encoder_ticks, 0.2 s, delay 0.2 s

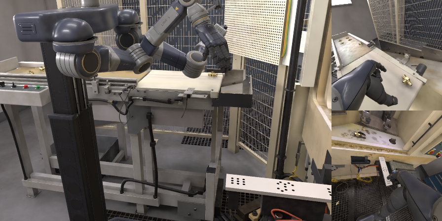R joints -71 82 42 81 -84 -107 36, 470 39 1237, -2 18 -98, 77 -63 -13, 96, tips 15 -12 123, 21 106 124, 4 106 125, -13 107 122, -28 104 102. L joints 10 70 62 71 84 78 -91, 375 665 1101, 17 41 -90, 90 -44 -4, 56, tips 15 1 125, 15 -95 126, 6 -44 74, -10 -40 66, -21 -39 60. Torso joints 673. Camera 556 -975 1480, -24 89 -39, 97 25 -3
1245,2982,2524,2975,1091,827,2455,96,15,-12,123,21,106,124,4,106,125,-13,107,122,-28,104,102,2163,2840,2756,2851,2999,2934,1018,56,15,1,125,15,-95,126,6,-44,74,-10,-40,66,-21,-39,60,673

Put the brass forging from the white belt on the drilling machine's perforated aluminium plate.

1245,2983,2524,2975,1091,826,2454,96,15,-12,123,21,106,124,4,106,125,-13,107,122,-28,104,102,2251,2810,2737,2678,2964,2901,1235,56,15,2,125,15,-95,126,6,-44,75,-10,-40,67,-21,-39,59,673
